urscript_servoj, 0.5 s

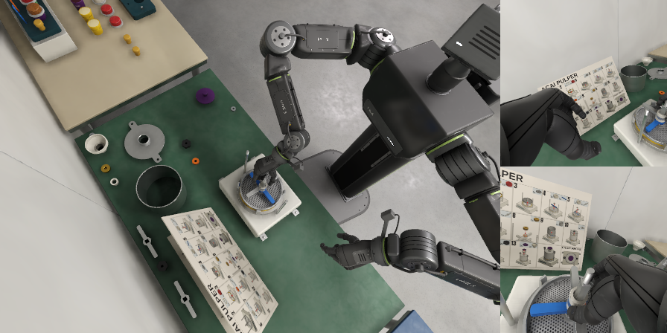R joints 97 26 -119 115 36 -63 137, 515 -15 925, 13 38 -91, 95 -31 0, 22, tips 13 15 105, 13 64 106, 5 37 62, -8 33 54, -18 33 49. L joints 127 82 -115 129 85 -53 63, 459 240 1103, 3 -45 -89, -100 -6 0, 26, tips 13 -13 105, 13 -66 105, 5 -37 62, -8 -34 55, -18 -33 50. Torso joints 731. Base. Camera 738 203 1844, -21 -30 -93, -91 42 7
servoj([1.6935, 0.4608, -2.0755, 2.0018, 0.6319, -1.1042, 2.3873]) # right
rq_move(185) # right
set_thumb([0.013, 0.015, 0.105]) # right
set_index([0.013, 0.064, 0.106]) # right
set_middle([0.005, 0.037, 0.062]) # right
set_ring([-0.008, 0.033, 0.054]) # right
set_little([-0.018, 0.033, 0.049]) # right
servoj([2.2094, 1.4356, -2.0134, 2.2430, 1.4774, -0.9319, 1.0946]) # left
rq_move(172) # left
set_thumb([0.013, -0.013, 0.105]) # left
set_index([0.013, -0.066, 0.105]) # left
set_middle([0.005, -0.037, 0.062]) # left
set_ring([-0.008, -0.034, 0.055]) # left
set_little([-0.018, -0.033, 0.050]) # left
set_torso([0.731])
set_base([0.000, 0.000, 0.0000])

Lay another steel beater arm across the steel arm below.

servoj([1.9107, 0.5093, -1.9691, 2.0693, 0.9217, -1.1431, 2.2480]) # right
rq_move(184) # right
set_thumb([0.013, 0.016, 0.105]) # right
set_index([0.013, 0.064, 0.105]) # right
set_middle([0.005, 0.036, 0.062]) # right
set_ring([-0.008, 0.034, 0.055]) # right
set_little([-0.017, 0.033, 0.049]) # right
servoj([2.2087, 1.4356, -2.0139, 2.2434, 1.4763, -0.9312, 1.0951]) # left
set_thumb([0.012, -0.013, 0.105]) # left
set_middle([0.006, -0.037, 0.062]) # left
set_ring([-0.009, -0.034, 0.055]) # left
set_base([0.000, 0.000, -0.0003])
